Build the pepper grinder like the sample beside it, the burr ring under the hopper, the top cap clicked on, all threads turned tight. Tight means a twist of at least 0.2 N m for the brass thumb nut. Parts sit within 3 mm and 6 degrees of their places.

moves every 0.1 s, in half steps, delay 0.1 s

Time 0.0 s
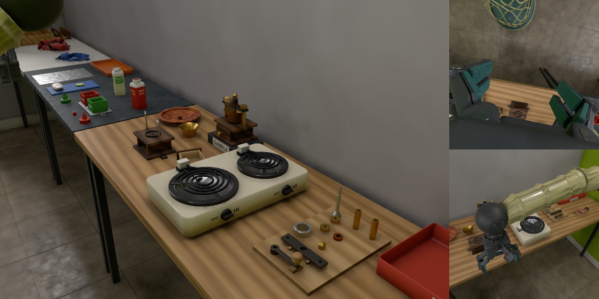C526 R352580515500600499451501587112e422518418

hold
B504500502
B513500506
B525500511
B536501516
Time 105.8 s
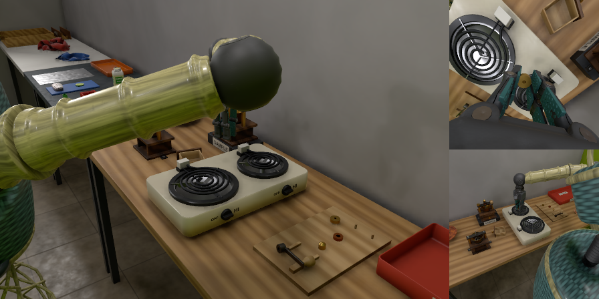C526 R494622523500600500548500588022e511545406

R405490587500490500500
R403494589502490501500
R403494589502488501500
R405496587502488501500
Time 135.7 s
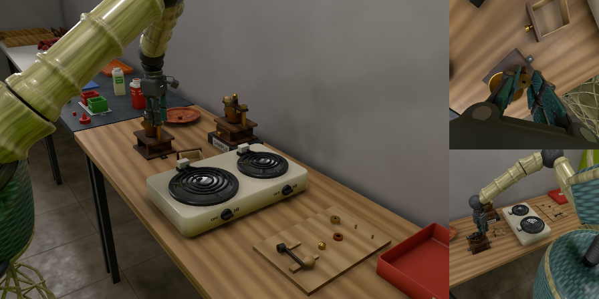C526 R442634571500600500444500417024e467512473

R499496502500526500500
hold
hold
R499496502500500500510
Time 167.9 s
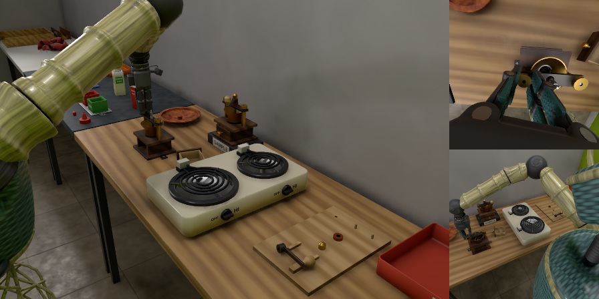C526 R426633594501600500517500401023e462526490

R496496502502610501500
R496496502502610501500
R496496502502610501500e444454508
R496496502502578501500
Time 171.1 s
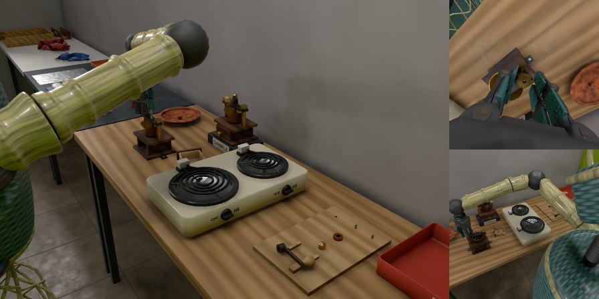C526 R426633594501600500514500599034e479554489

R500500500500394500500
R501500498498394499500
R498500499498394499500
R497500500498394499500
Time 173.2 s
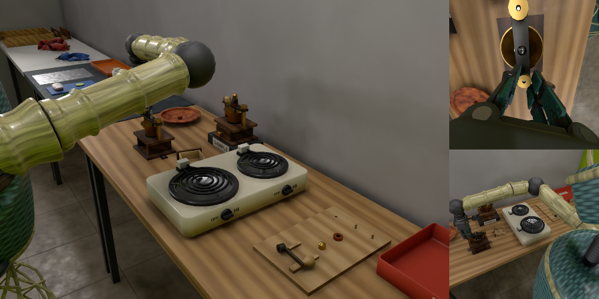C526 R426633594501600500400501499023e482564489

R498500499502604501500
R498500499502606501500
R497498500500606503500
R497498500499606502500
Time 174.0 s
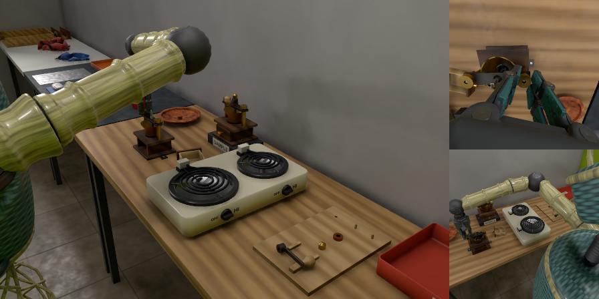C526 R426633594501600500490500600023e480555489

R497498500502606501500
R497498500500604503500
R497498500500604503500
R497498500500606500500
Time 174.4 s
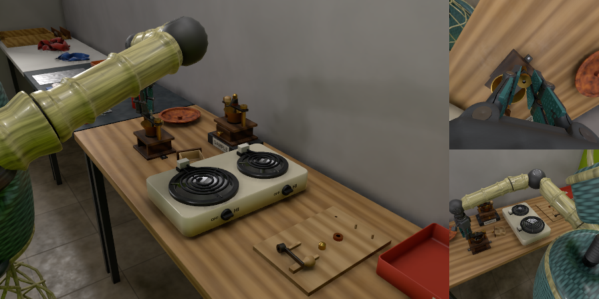C526 R426633594500600500563500577023e478549489

R497498500500606500500
R497496500502606501500
R497496500502606501500
R497496500500606503500
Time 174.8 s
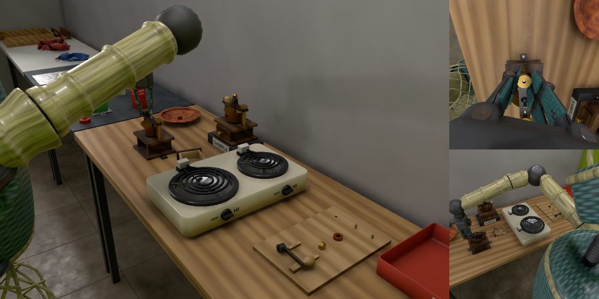C526 R426633594501600500600499509023e474542489

R497496500500606503500
R497496500502606501500
R497496500500606500500
R496496502500608500500
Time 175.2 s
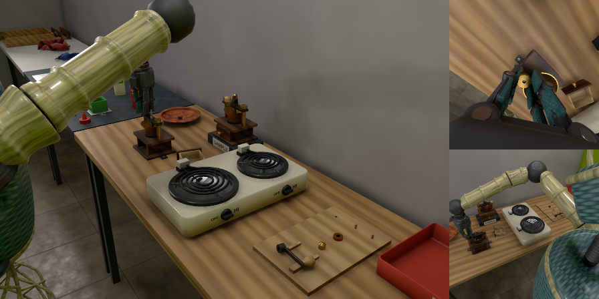C526 R426633594500600500576500435023e470535489

R496496502502610501500
R496496502502612501500
R496496502502612501500
R496496502502610501500
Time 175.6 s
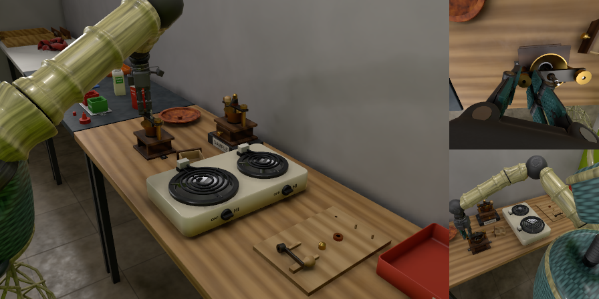C526 R426633594501600500504500400023e462526490

R496496502502610501500
R496496502502612501500e444452508
R496496502502594501500
R496494502500550500500
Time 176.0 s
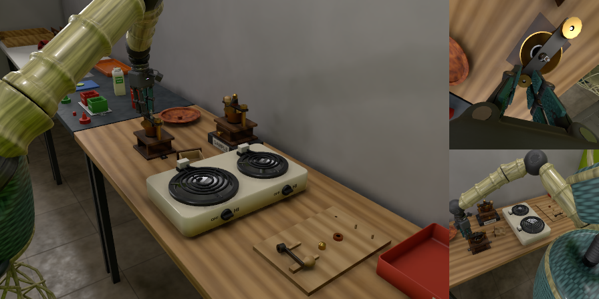C526 R426633594501600500432501426023e452517492

R496496502500516500500
hold
R496496502
R496496502500498500511
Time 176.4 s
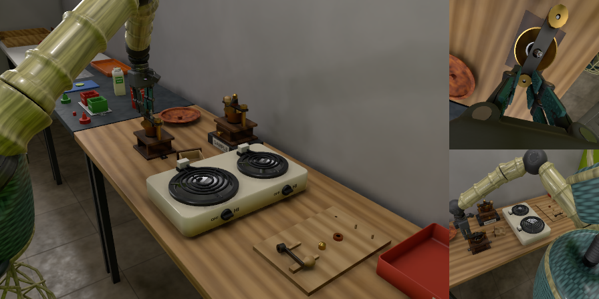C526 R426633594501600500427501432023e451517492

hold
hold
hold
R501502498500484500500
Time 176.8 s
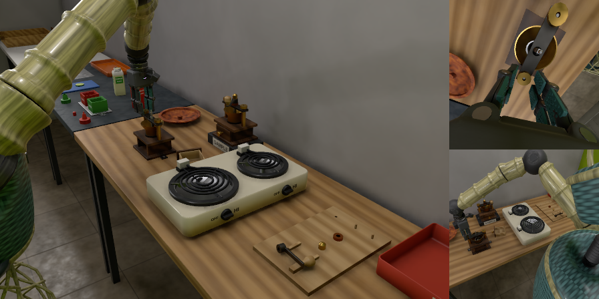C526 R426633594501600500427501431034e451516492

R500500500500444500500
R500500500500410500500
R503500500500398500500
R501502498498398499500
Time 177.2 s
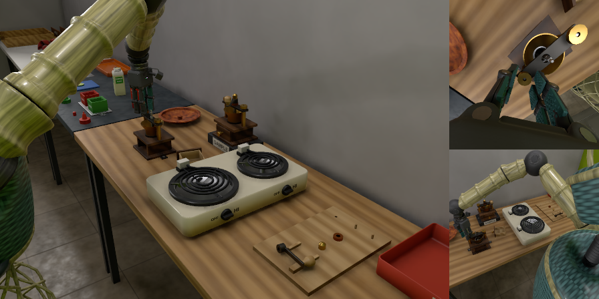C526 R426633594500600501476501403034e459523491

R500500500498398499500
R497500500498396499500
R501500498501396498500
R501502498501396498500
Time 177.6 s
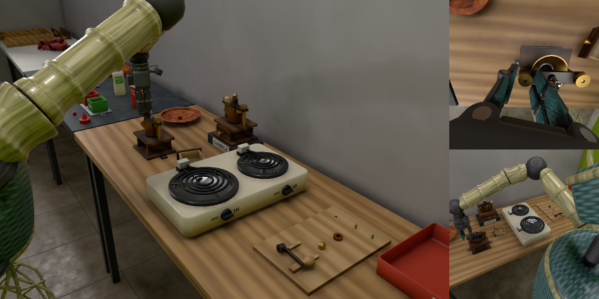C526 R426633594501600500550500414034e467532490

R500500500498396499500e525536498
R499500502498398499500
R499500502500398500500
R500502497500396500500
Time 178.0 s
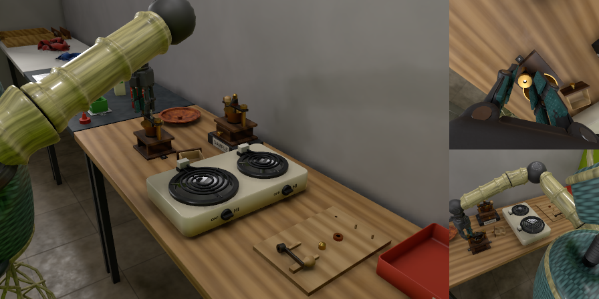C526 R426633594500600500596500473034e473540489

R501500498498396499500
R500500500500396497500
R499500502501396498500
R498502499500398500500
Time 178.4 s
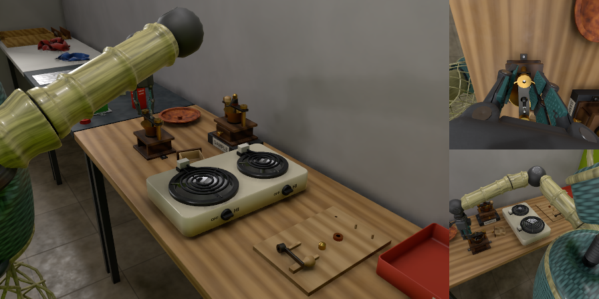C526 R426633594501600501587499549034e477547489

R500500500498398499500
R500500500498396499500
R500500500498396499500
R501502498500396500500
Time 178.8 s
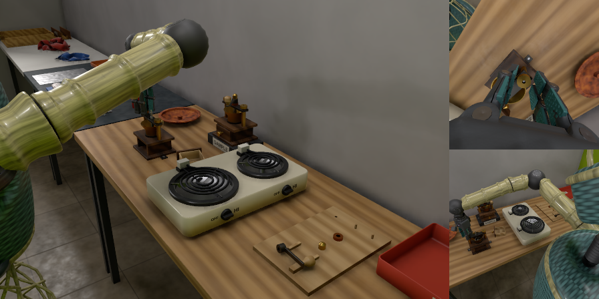C526 R426633594500600500528500596034e479554489

R500500500501396498500
R498500499500398497500
R497500500498398499500
R500500500498396499500
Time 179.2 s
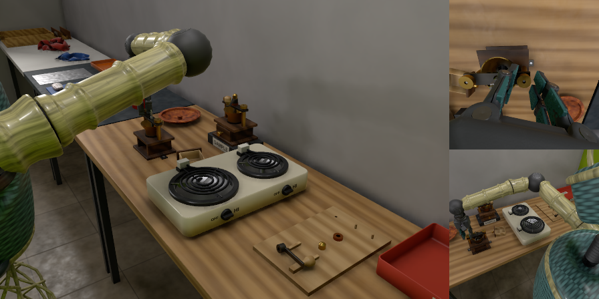C526 R426633594501600500454500589034e481559489

R500500500500396500500
R498500499500396500500
R498500499501396498500
R500500500500396497500
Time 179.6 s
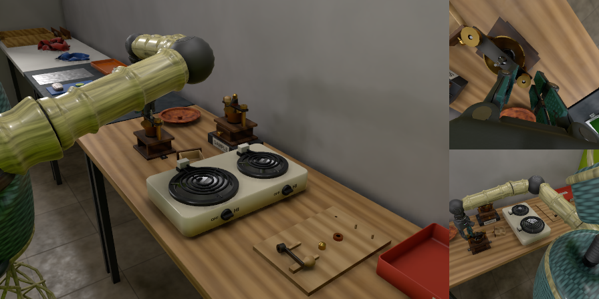C526 R426633594500600501405500530034e482563488

R500500500498396499500
R500500500500412500500
R500500500500452500500
hold
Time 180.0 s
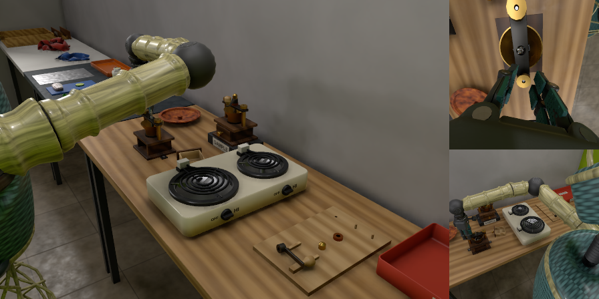C526 R426633594500600500404500472034e483566488

hold
hold
hold
R500500500500500500487
hold
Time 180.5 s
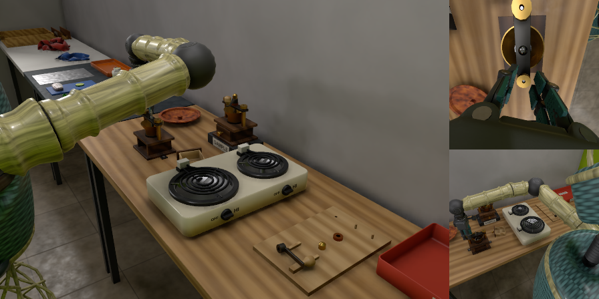C526 R426633594500600500404500471034e483566489

hold
hold
R498500499500516500500
R498500499500556500500
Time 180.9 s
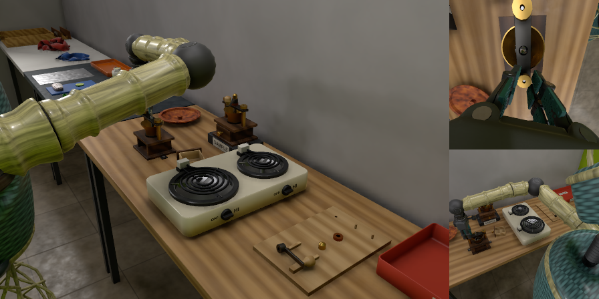C526 R426633594500600500403500476024e483565489

R498500499500590500500
R497500500500602500500
R497500500502604501500
R498500499502604501500
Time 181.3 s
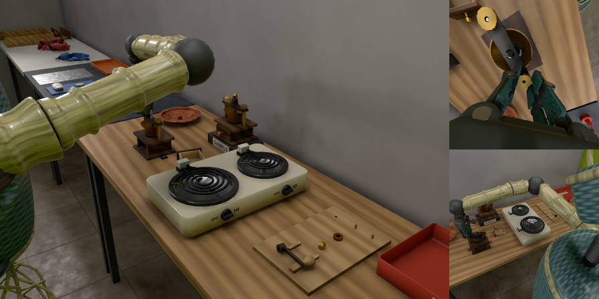C526 R426633594501600500407501536024e482562489

R498498499500604503500
R497498500499604502500
R497498500499604502500
R497498500502602501500
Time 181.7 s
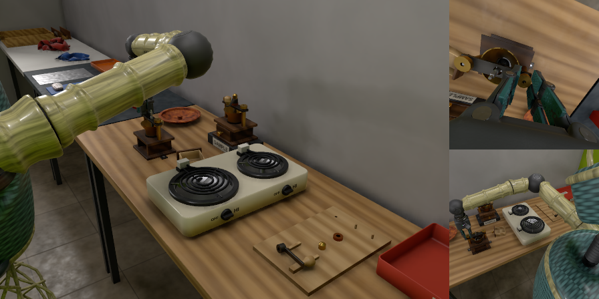C526 R426633594501600500468500595023e480557489

R497498500502602501500
R498498499502604501500
R497498500499604502500
R497498500499604502500
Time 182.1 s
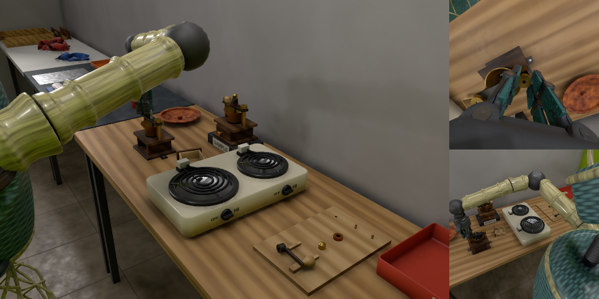C526 R426633594501600500534499594023e479552489

R497498500502604501500
R497498500502604501500
R497498500502604501500
R497496500500604500500
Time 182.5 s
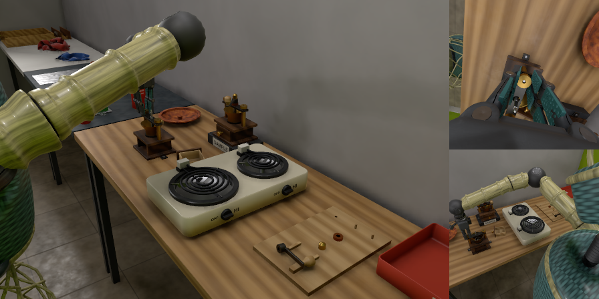C526 R426633594500600500594499534023e476545489

R497496500500604500500
R497496500502602501500
R497496500502602501500
R497496500502604501500
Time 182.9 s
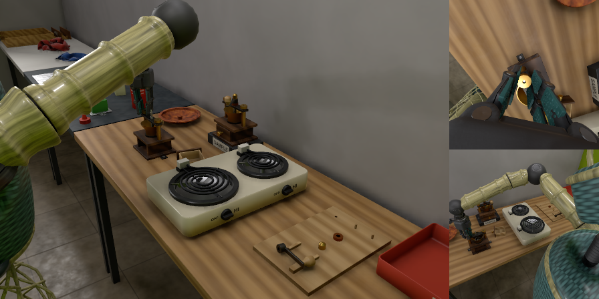C526 R426633594501600500595499468023e472538489

R497496500502604501500
R496496502502604501500
R496496502500604503500
R496496502500604503500
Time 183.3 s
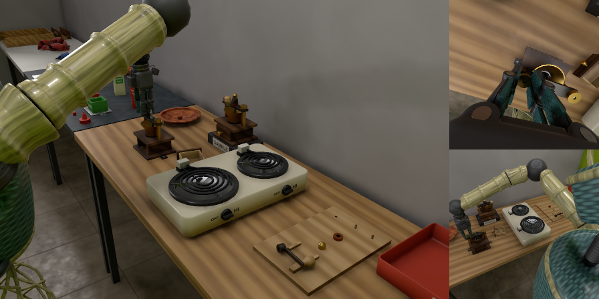C526 R426633594501600500545500411023e466531490

R496496502502604501500
R496496502500602500500
R496494502502602501500
R496494502502604501500
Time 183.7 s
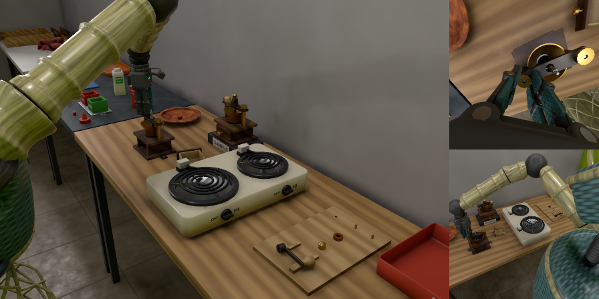C526 R426634594500600500470500405023e458523491

R496494502502588501500
R496496502500548500500
hold
hold
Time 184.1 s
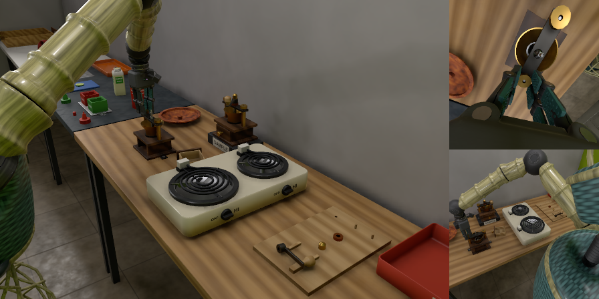C526 R426633594501600500427500431023e453518492

R500500500500500500500
hold
hold
hold
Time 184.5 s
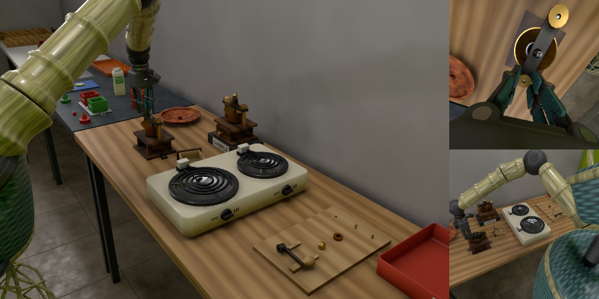C526 R426633594501600500427500432023e453518492

R498500499500498500511
R497498500
R496496502
R497496503502500501500
hold
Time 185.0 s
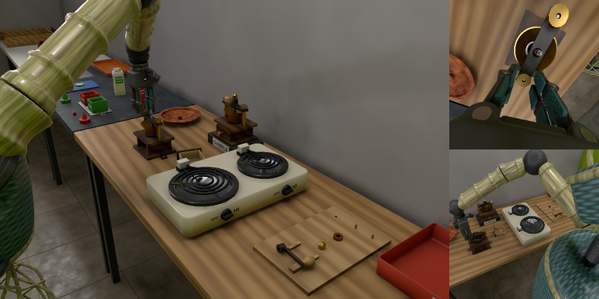C526 R426633594501600500428500431034e453518492

R500500500500472500500
R498500499498430499500
R501502498498404499500
R503502500501396498500
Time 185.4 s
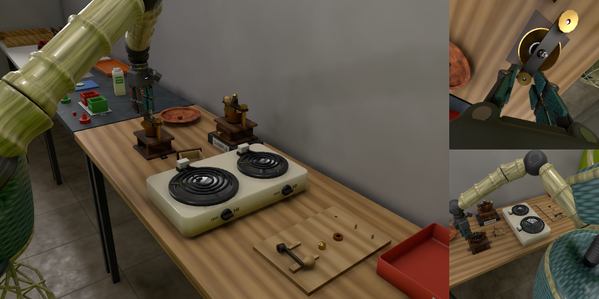C526 R426633594501600500454500411034e458523491

R500500500500396500500
R498500499498396499500
R500500500500396497500
R500502500501396498500
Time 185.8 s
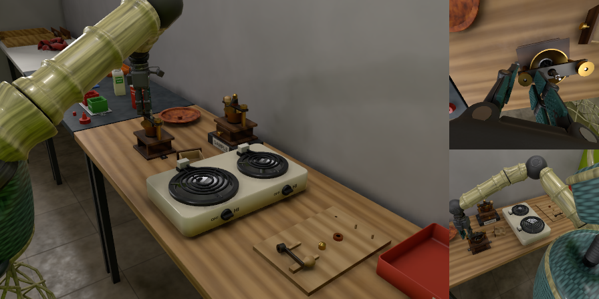C526 R426633594501600500530500405034e467532490

R500500500500396500500
R500500500498396499500
R500500500498396499500
R498502499498394499500
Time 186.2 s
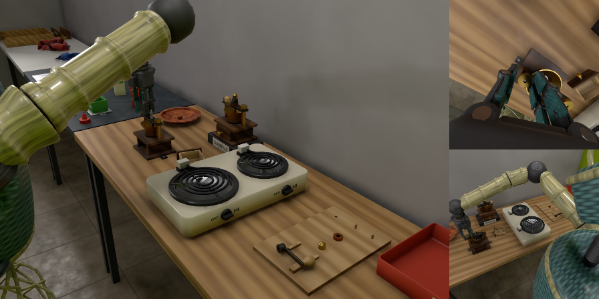C526 R426633594501600500589500454034e473541489

R500500500500394500500
R501500498500396500500
R500500500501396498500
R498502499500396497500
